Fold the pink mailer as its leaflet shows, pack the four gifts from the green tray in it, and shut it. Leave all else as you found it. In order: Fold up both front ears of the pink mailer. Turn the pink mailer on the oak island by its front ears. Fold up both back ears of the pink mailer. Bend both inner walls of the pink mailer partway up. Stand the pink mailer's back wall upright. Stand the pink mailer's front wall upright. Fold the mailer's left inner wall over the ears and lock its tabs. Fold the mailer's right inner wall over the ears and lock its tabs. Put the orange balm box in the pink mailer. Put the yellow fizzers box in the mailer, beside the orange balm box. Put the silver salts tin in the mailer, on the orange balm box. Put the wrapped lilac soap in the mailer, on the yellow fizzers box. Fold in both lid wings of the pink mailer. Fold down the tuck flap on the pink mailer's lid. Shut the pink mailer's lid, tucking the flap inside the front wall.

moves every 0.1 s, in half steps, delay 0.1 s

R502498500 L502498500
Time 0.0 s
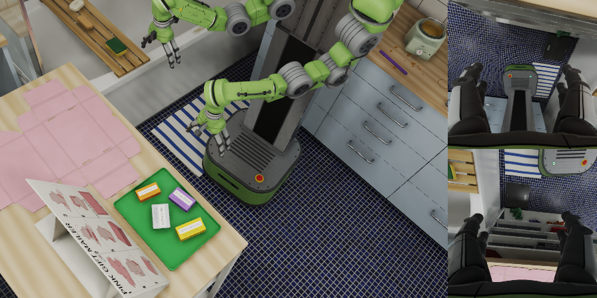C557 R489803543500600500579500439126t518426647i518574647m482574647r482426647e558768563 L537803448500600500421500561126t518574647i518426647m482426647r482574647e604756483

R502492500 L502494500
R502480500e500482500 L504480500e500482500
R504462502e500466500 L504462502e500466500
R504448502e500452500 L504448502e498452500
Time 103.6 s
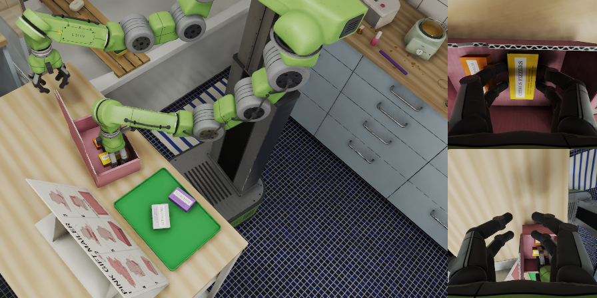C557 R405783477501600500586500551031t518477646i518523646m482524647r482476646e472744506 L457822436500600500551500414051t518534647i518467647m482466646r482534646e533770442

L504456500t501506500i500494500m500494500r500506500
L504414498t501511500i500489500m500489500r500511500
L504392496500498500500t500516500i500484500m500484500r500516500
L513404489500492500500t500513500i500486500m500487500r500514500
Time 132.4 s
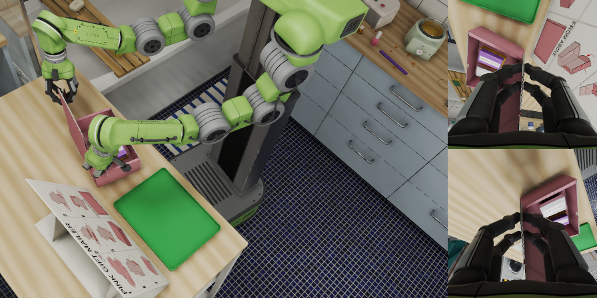C557 R417782463503597476600497502000t519492647i518506646m482507647r482494646e481749508 L453782404480597514452503412000t518507647i518494646m482493646r482506646e532746425

R522498496502554500500 L506498520498446498500
R524498494500554502500 L504496522498446498500
R521498492500554502500t500514493r500517492 L504496522498446500500
R521498490502554500500 L502498522498446500500
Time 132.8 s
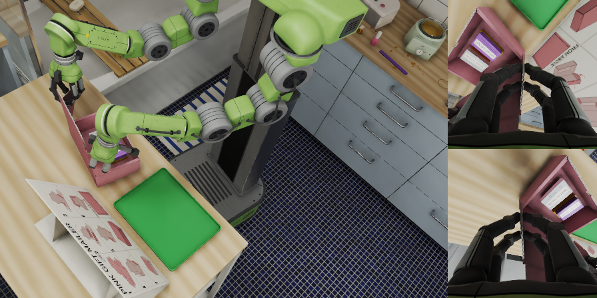C557 R420782463495597478595498469000t519492647i518506646m482507646r482493646e486755508 L454782406478597506483502401000t518507647i518494646m482492646r482506646e535750429

R519498488502554500500 L500500520498446500500
R519500488500554504500 L500500520498448502500
R523502490495552509500 L504502524497448506500
R530504493491550513500 L509504527493450513500
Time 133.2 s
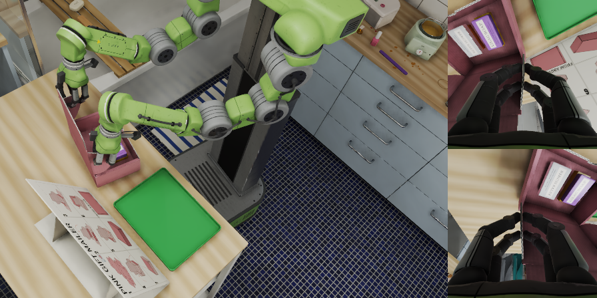C557 R424782461485597483573500432000t519492647i518506646m482506646r482493646e491759507 L454782410477597495526501403000t518507647i518494646m482493646r482506647e536753433

R534508499486546519500 L517508529490454521500
R539514505482538526500 L523512530487462529500
R539520512479524530500 L529518528483476536500
R540524518475508536500 L534524523479492538500
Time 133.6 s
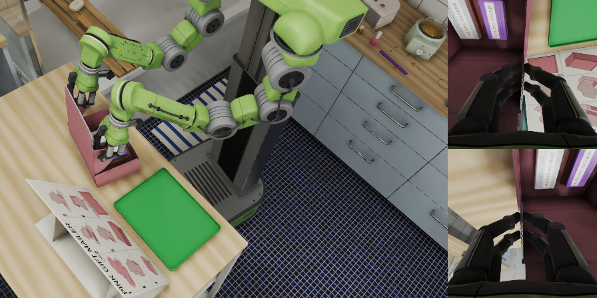C557 R429784460467593482547500412000t519493646i518506646m482506646r482493646e501768511 L456784415469593480555501417000t518507647i518494646m482493646r482506647e544762440

R536530521476498540500 L536528519475502538500
R534534521478494540500 L534532517473506539500
R530536519480494540500 L532534517473506539500
R528536516482494540500 L528534516475506536500e617518503
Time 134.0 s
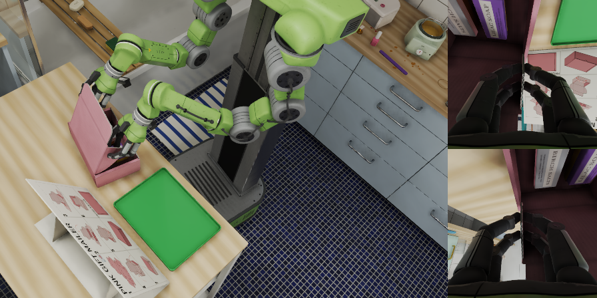C557 R435789464444577469546498411000t519493646i518506646m482506646r482493646e522778527 L463789419446577465557502418000t518507647i518494646m482492646r482506647e566774445

R519524510486496527500 L517522510484504524500
L509510505493502511500
hold
hold
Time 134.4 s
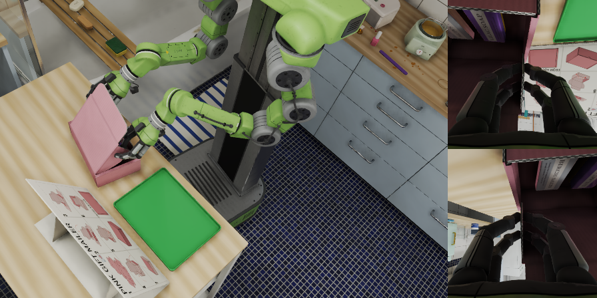C557 R439793466432562461548498412000t519493646i518506646m482506646r482492647e536778539 L466793421433562459554502416000t518507647i518494646m482493646r482506647e582776445

hold
L500498500
Lt500489495i500516492m500514494r500485492
Lt500496498i500506498m500505498r500495498
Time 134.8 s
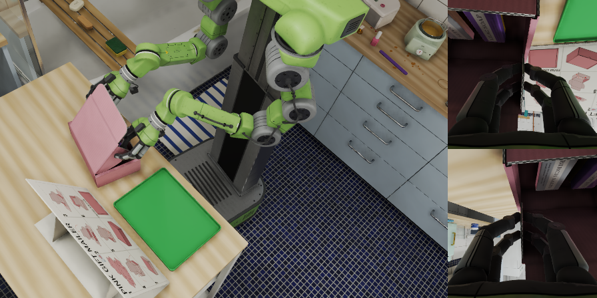C557 R438793466432562461548498413000t519493646i518506646m482506646r482492647e536778540 L466793421433562459554502416000t518507647i518494646m482493646r482506647e582776445

Lt500501500i500499500m500499500r500501500
Lt500501500m500499500r500501500
Lt500501500i500498500m500498500r500501500
Lt500502500i500497500m500498500r500502500
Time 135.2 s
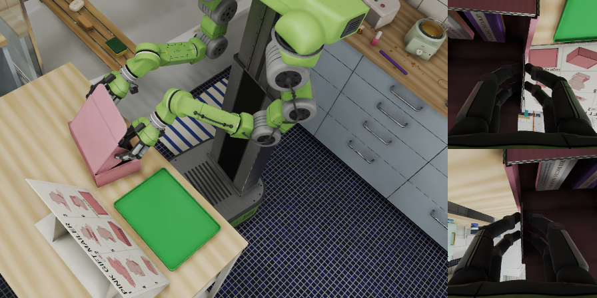C557 R438793466432562461549498413000t519493646i518506646m482506646r482492647e535778539 L466793421433562459554502416001t518510647i518493647m482491647r482508647e582776445

Lt500505500i500493500m500495500r500506500
Lt500511499i500488500m500489500r500513499
L500500500t500517498i500484500m500485500r500516499
Lt500513499i500486500m500486500r500514499
